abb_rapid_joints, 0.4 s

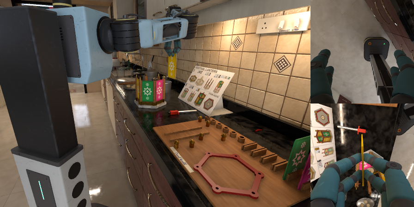R joints 101 40 -81 69 -88 109 75, 558 -275 369, -1 0 -100, -70 72 1, 0, tips 19 -6 130, 19 7 130, -19 8 130, -19 -5 131. L joints 127 67 -105 122 112 -99 144, 378 251 359, 0 0 -100, 0 -100 0, 112, tips 19 66 131, 19 -66 131, -19 -66 131, -19 66 131. Torso joints 789. Base. Camera -466 -519 415, 90 31 -32, 33 -95 1
T_ROB_R: MoveAbsJ [100.9,40.4,-80.7,68.6,-87.7,108.7,75.1], vmax, fine, tool0;
T_ROB_R: g_MoveTo 0.0;
T_ROB_R: Set_thumb [18.7,-5.6,129.8];
T_ROB_R: Set_index [18.6,7.2,130.0];
T_ROB_R: Set_middle [-18.6,7.6,130.3];
T_ROB_R: Set_ring [-18.6,-5.1,130.5];
T_ROB_L: MoveAbsJ [127.0,67.1,-104.7,121.6,112.2,-99.2,144.5], vmax, fine, tool0;
T_ROB_L: g_MoveTo 111.7;
T_ROB_L: Set_thumb [18.6,66.1,131.0];
T_ROB_L: Set_index [18.6,-66.1,131.0];
T_ROB_L: Set_middle [-18.6,-66.1,131.0];
T_ROB_L: Set_ring [-18.6,66.1,131.0];
Set_torso [789.5];
Set_base [0.0,0.0,0.0];

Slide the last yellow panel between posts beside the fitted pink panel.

T_ROB_R: MoveAbsJ [102.4,32.4,-81.7,59.7,-88.7,108.1,79.0], vmax, fine, tool0;
T_ROB_R: Set_thumb [18.7,11.0,120.2];
T_ROB_R: Set_index [18.6,-20.8,111.3];
T_ROB_R: Set_middle [-18.6,-21.0,111.4];
T_ROB_R: Set_ring [-18.6,22.7,110.7];
T_ROB_L: MoveAbsJ [127.0,67.2,-104.7,121.7,112.3,-99.2,144.5], vmax, fine, tool0;
Set_base [0.0,-0.1,0.0];
